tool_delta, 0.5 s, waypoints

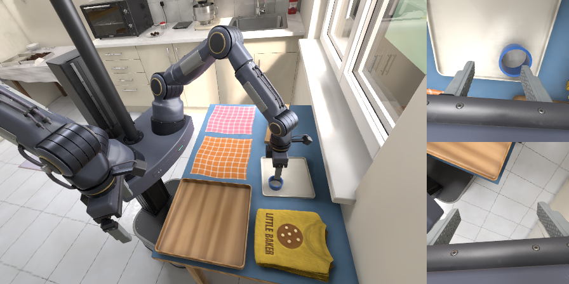R -266 437 241, 0 100 0, 27 0 -96, 110. L 162 643 503, -1 100 0, -12 0 -99, 65. Base. Camera 716, -9 68 73, 99 12 0

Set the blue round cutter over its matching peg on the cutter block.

R500500500 L497530504499500501500 B500500500
